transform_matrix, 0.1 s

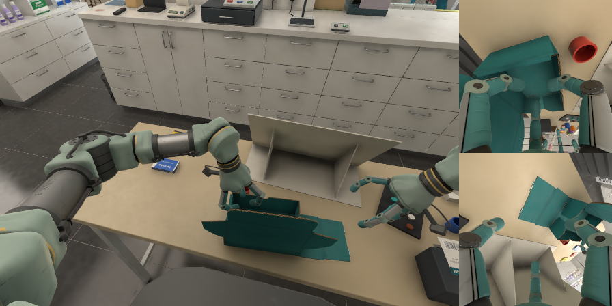R 497 -272 127, -3 50 -87, -4 87 50, 109, tips 0 -64 147, 53 31 147, -53 31 146. L 464 58 90, -9 -31 -95, 94 28 -19, 39, tips 0 27 133, 24 -13 133, -24 -14 133. Base. Camera 106 17 668, 68 16 -72, 23 -97 0
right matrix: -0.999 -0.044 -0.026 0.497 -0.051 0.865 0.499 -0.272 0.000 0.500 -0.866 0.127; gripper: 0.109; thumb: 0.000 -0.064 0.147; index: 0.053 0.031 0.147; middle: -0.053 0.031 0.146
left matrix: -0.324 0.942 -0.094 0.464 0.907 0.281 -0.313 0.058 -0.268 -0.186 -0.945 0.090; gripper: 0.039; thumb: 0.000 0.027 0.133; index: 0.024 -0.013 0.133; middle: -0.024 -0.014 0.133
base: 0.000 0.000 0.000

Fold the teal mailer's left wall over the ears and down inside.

right matrix: -0.999 -0.045 -0.025 0.497 -0.051 0.865 0.500 -0.272 -0.001 0.500 -0.866 0.127; gripper: 0.091; thumb: 0.000 -0.058 0.147; index: 0.043 0.025 0.147; middle: -0.042 0.025 0.146
left matrix: -0.135 0.987 -0.082 0.499 0.965 0.113 -0.237 0.029 -0.225 -0.111 -0.968 0.087; index: 0.024 -0.014 0.132
